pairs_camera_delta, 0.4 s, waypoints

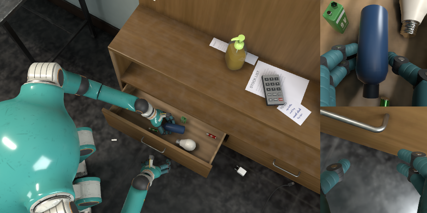R -8 263 1557, 30 -22 93, 95 10 -28, 70, tips 0 -44 145, 12 43 147, -12 43 147. L 51 108 1701, 60 47 65, -21 87 -44, 35, tips 0 26 145, 12 -28 147, -12 -25 146. Camera 1737, -3 -40 -92

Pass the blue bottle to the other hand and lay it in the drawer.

R: position x=+0 y=+0 z=+0 grip=+1 thumb thumb_x=+0 thumb_y=+0 thumb_z=+0 index index_x=+0 index_y=+0 index_z=+0 middle middle_x=+0 middle_y=+0 middle_z=+0 | L: position x=+0 y=+3 z=+9 grip=-15 thumb thumb_x=+0 thumb_y=-26 thumb_z=-11 index index_x=+0 index_y=+23 index_z=-7 middle middle_x=+0 middle_y=+20 middle_z=-7
